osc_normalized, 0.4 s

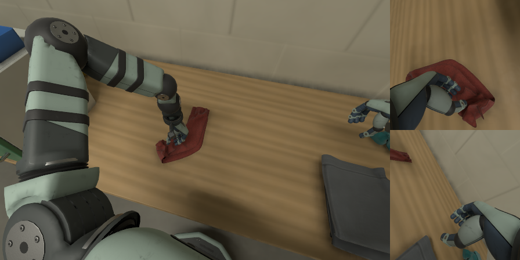R 575 -236 253, -1 0 -100, 90 43 -1, 36, tips 13 15 104, 18 63 106, 3 63 105, -11 64 102. L 413 268 55, -42 35 -84, -65 53 55, 22, tips 13 -23 104, 18 -57 105, 3 -58 106, -10 -57 102. Base. Head 26 54. Camera 120 31 652, 52 25 -82, 43 -90 0

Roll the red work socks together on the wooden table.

[0.000, 0.000, 0.000, 0.000, 0.000, 0.000, 0.11, 0.000, 0.000, 0.000, 0.000, 0.000, 0.000, 0.000, 0.000, 0.000, 0.000, 0.000, 0.000, -0.026, 0.026, 0.085, -0.234, -0.283, -0.003, 0.37, -0.001, 0.016, 0.000, 0.001, -0.015, 0.000, 0.000, -0.006, 0.000, 0.000, -0.013, 0.000, 0.000, 0.000, 0.000, 0.000, 0.000]
